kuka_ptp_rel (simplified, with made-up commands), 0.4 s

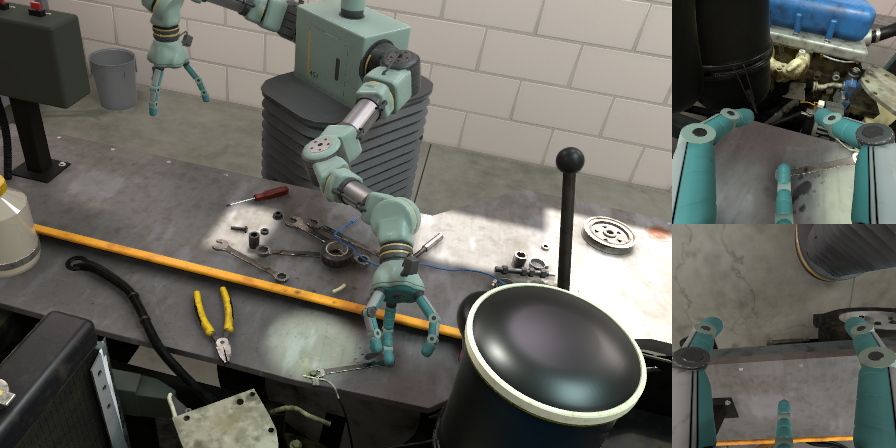R joints 113 25 -97 90 -107 114 117, 507 -107 121, 0 0 -100, 0 100 0, 142, tips 0 -82 147, 71 41 147, -71 41 147. L joints 75 14 78 71 132 57 -114, 582 765 47, 57 67 -47, 80 -32 51, 84, tips 0 47 147, 40 -23 147, -49 -28 147. Torso joints 178. Camera 1146 1161 796, -56 -57 -60, -75 65 9

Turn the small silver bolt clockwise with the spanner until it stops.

R: PTP_REL {A1 0.01, A2 0.07, A3 0.03, A4 0.09, A5 0.00, A6 -0.01, A7 0.03}
L: PTP_REL {A1 -0.63, A2 -0.12, A3 0.12, A4 0.16, A5 0.72, A6 -0.22, A7 -0.07}
L: GRIP(50.0)
L: SET_thumb({thumb_x 0.0, thumb_y -2.7, thumb_z -0.6})
L: SET_index({index_x 4.6, index_y -1.9, index_z 0.8})
L: SET_middle({middle_x 3.8, middle_y 2.6, middle_z -0.4})
